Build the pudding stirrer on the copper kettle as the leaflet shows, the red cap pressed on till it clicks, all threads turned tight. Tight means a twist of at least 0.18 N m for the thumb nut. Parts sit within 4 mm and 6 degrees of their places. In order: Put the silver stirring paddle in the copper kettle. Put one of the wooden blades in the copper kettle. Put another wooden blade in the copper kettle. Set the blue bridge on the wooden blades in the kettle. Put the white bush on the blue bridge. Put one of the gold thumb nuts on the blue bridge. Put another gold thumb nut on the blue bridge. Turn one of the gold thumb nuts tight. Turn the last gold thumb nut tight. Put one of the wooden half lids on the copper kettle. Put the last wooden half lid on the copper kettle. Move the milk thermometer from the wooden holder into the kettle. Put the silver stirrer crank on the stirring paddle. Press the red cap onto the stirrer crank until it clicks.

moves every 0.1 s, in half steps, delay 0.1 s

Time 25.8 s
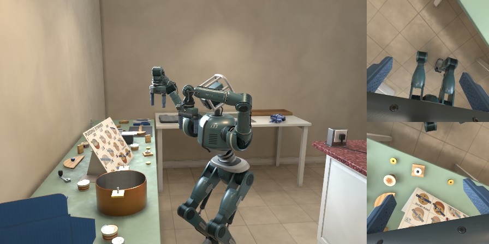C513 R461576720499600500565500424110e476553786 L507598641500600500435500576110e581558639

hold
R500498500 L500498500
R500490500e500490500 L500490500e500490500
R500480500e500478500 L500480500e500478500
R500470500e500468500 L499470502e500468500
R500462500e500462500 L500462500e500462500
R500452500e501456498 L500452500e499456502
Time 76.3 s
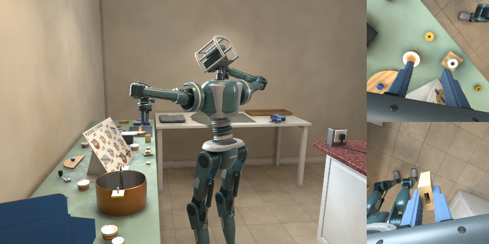C513 R584576845500600501575499567017e651549824 L435612752500600500563500422046e435547677

L503526548
L504538569
L505550591
L506556602
L507558607501502502500e504508619
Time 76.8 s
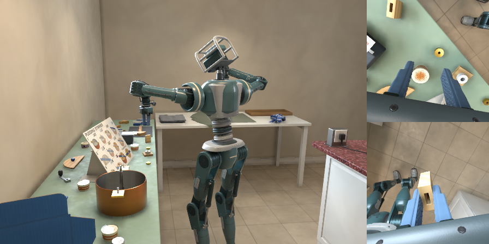C513 R584576845500600501575499567017e651549823 L436622770501600499563499422046e432546699

L508556604
L506552595
L506546582
L504532559
L502518536
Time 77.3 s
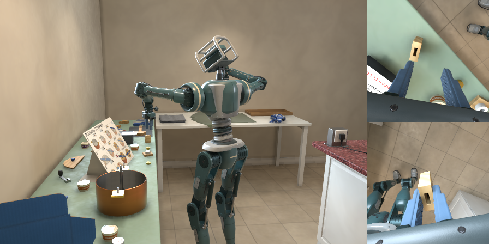C513 R584577845500600501575499567017e651549823 L438635793500600499562499422046e436552723

L499506516
L499502506
hold
hold
L494508502500502500500
L489516506
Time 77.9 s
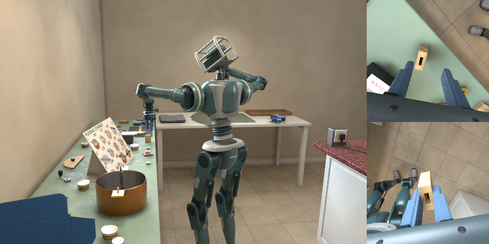C513 R584576845500600501575499567017e651549823 L438636795500600500562500422046e437553725

L484528509500504500500
L484534509
L489538506e506518518
L495538504
L498538501
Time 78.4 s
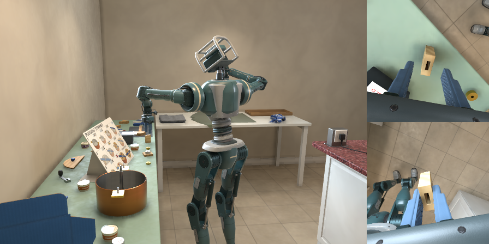C513 R584576845500600501575499567017e651549823 L435644797500600500560500420046e438558729

L500536500
L500530500
L500522500
L500512500
L500504500
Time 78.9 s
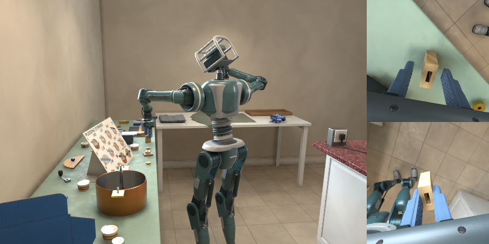C513 R584577845500600501575499567017e651549823 L435652797500600500561500420046e439562730

hold
hold
L500500500500500500460
L500500500500500500460
L500500500500500500460
L500500500500500500464
